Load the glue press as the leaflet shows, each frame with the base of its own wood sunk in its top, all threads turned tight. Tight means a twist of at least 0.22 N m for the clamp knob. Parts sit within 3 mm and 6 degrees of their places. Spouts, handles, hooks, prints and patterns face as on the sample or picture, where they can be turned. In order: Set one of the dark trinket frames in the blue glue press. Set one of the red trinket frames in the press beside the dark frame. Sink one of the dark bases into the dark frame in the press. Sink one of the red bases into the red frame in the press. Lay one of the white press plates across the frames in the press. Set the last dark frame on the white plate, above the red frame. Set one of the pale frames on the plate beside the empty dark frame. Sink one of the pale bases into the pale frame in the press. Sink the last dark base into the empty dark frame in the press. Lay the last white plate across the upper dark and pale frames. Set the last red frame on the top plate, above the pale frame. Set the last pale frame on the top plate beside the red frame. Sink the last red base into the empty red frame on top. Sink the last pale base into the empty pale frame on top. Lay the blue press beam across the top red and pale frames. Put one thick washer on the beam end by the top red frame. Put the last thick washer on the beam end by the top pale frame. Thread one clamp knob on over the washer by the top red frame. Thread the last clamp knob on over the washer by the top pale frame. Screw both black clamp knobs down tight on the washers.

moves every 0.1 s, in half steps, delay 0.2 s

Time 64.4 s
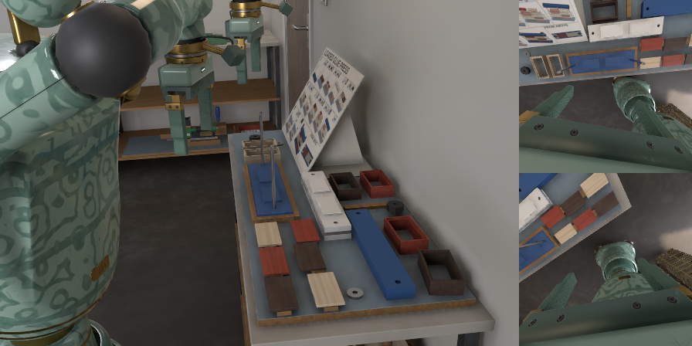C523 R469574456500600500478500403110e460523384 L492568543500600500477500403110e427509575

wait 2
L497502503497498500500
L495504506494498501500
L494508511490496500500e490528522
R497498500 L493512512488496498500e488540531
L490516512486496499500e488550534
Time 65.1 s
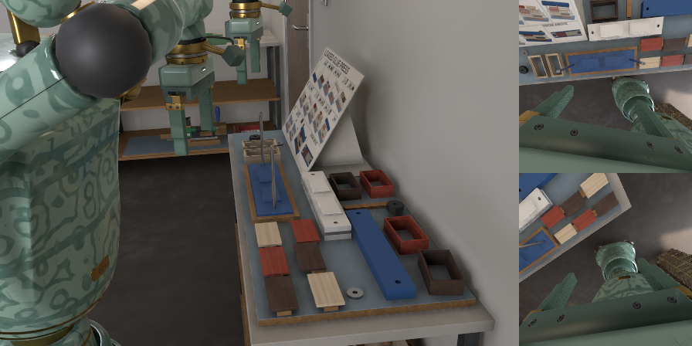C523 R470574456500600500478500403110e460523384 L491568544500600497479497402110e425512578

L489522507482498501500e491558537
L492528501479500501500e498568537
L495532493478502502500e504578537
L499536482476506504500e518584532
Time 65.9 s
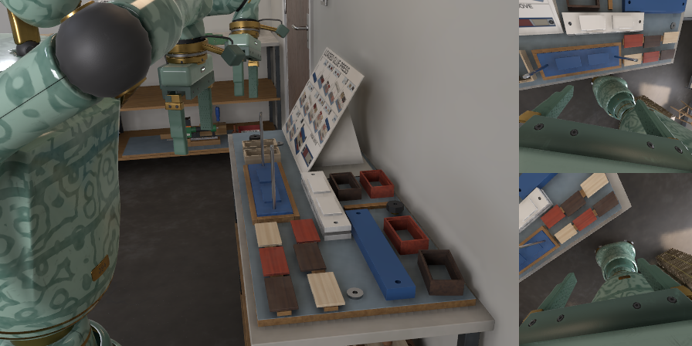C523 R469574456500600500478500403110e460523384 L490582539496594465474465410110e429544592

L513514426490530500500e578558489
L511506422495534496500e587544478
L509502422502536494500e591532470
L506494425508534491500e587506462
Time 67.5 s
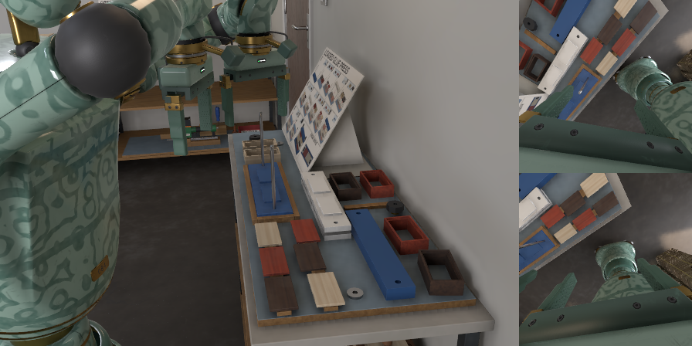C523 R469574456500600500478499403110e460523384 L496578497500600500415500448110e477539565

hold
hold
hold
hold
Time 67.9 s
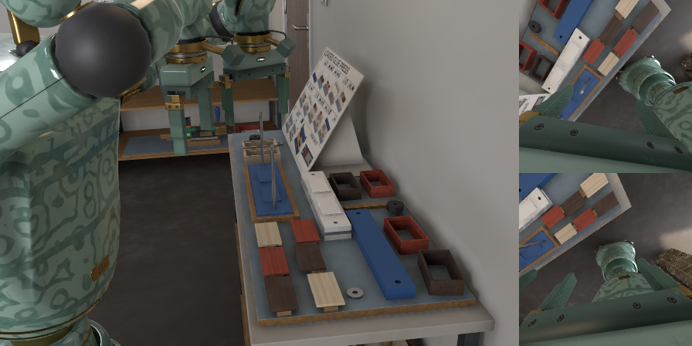C523 R469574456500600500478500403110e460523384 L496578497500600500415500448110e477539565

hold
hold
L497498500
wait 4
R497500500502500501500
R495500503505502504500
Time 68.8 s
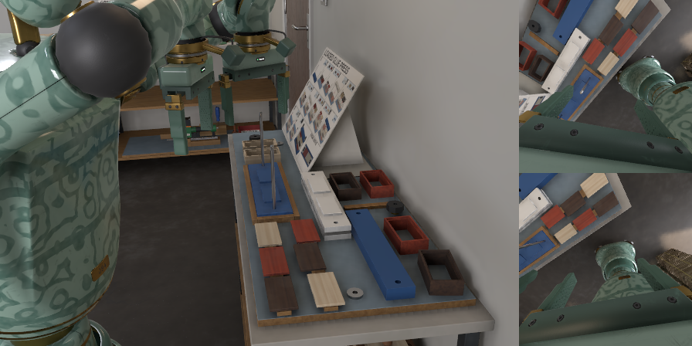C523 R469574456500600500478500403110e460523384 L496578497500600500415500448110e477539565

R489502507508504506500e501504496
R486502512510504510500e499502492
R480502515514506514500e497500487
R478500518519510518500e498504483
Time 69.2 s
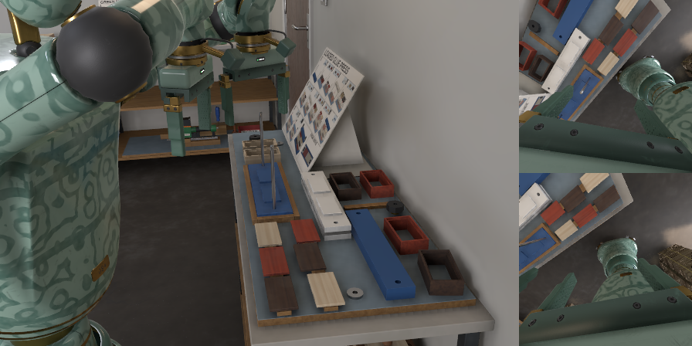C523 R467575458493600506475504403110e460524382 L496578497500600500415500448110e477539565

R472498521522512520500e501512480
R469494526524516524500e500514477
R468488531526520529500e499512476
R467480535529524534500e496508473
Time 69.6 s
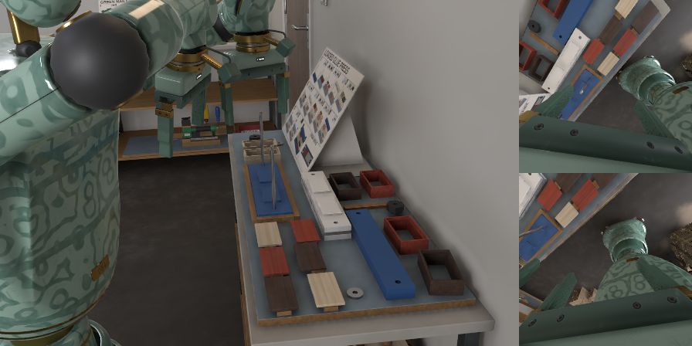C523 R462574462481596521465514407110e460526378 L496578497500600500415500448110e477539565

R469470539534528538500e499516473
R473462540535532543500e497516472
R480452541535538549500e497520469
R490440541535544552500e495522468
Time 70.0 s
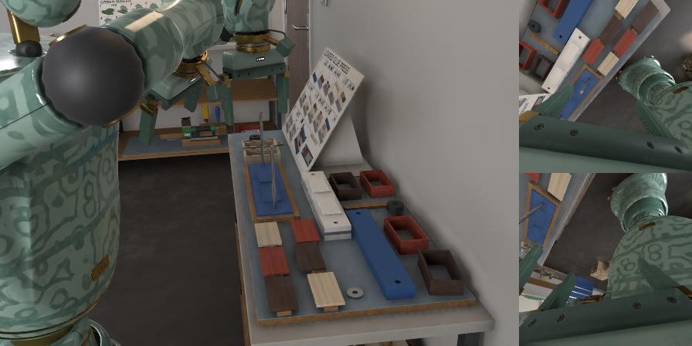C523 R455568470462579548441520422110e460528373 L496578497500600500415500448110e477539565

R504430539535548559500e495522465
R521426535535552564500e493522464
R541424525534556569500e490524461
R564428516532560575500e490528461
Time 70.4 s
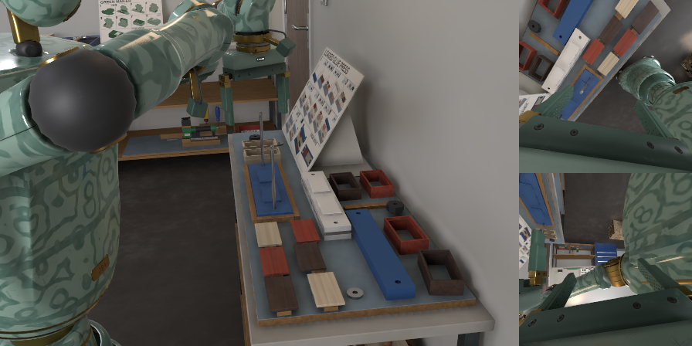C523 R456554479459545579412503452110e458532365 L496578497500600500415500448110e477539565

R586434502530562581500e489526466
R604450489528564584500e488526464
R625466472526568585500e486528463
R640490454523570586500e488536464
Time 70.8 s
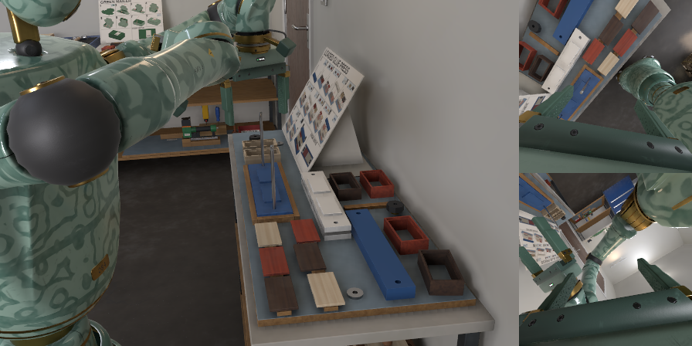C523 R477539480493505600416446496110e456537358 L496578497500600500415500448110e477539565

R646514430522572584500
R646538407519576582500e480530464
R641560385514578581500
R622582367508576576500e476524466
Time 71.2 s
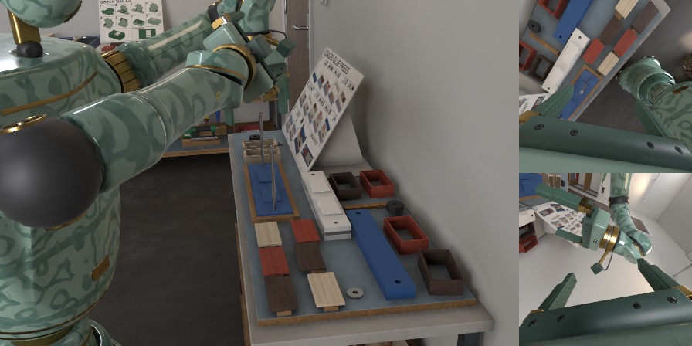C523 R506542466540501592462409517110e452544350 L496578497500600500415500448110e477539565

R599592351504574572500e475524467
R570598343500572570500e472520467
R539602344497568567500e471516469
R509602351494560565500e473514473
